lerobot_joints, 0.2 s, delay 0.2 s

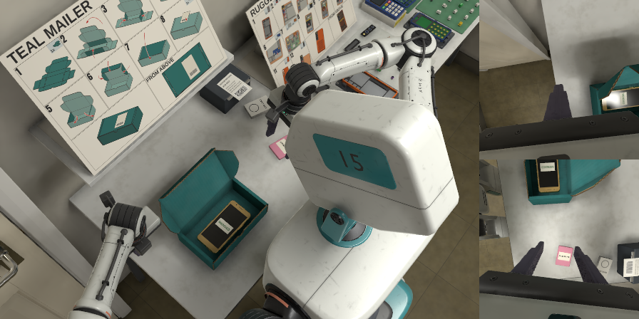R joints 91 61 -84 128 95 -87 -11, 363 -199 947, 5 13 -99, 98 -19 3, 74. L joints 122 56 -125 119 95 -71 58, 428 260 932, 14 0 -99, 1 -100 0, 0. Torso joints 346. Base. Camera -13 371 2100, 32 -35 -88, -74 -68 0
{"right_j1.pos": 91.4, "right_j2.pos": 60.5, "right_j3.pos": -84.5, "right_j4.pos": 128.3, "right_j5.pos": 94.8, "right_j6.pos": -87.0, "right_j7.pos": -11.0, "right_grip.pos": 58, "left_j1.pos": 122.1, "left_j2.pos": 56.4, "left_j3.pos": -124.8, "left_j4.pos": 119.2, "left_j5.pos": 95.0, "left_j6.pos": -71.3, "left_j7.pos": 58.4, "left_grip.pos": 0, "t1.pos": 345.9, "forward.pos": 0.0, "left.pos": 0.0, "turn_left.pos": 0.0}

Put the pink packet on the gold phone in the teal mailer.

{"right_j1.pos": 83.2, "right_j2.pos": 61.1, "right_j3.pos": -90.8, "right_j4.pos": 121.6, "right_j5.pos": 83.7, "right_j6.pos": -84.9, "right_j7.pos": -16.5, "right_grip.pos": 58, "left_j1.pos": 121.8, "left_j2.pos": 56.3, "left_j3.pos": -125.0, "left_j4.pos": 119.2, "left_j5.pos": 94.5, "left_j6.pos": -71.0, "left_j7.pos": 58.6, "left_grip.pos": 0, "t1.pos": 349.2, "forward.pos": -0.1, "left.pos": 0.0, "turn_left.pos": 0.0}
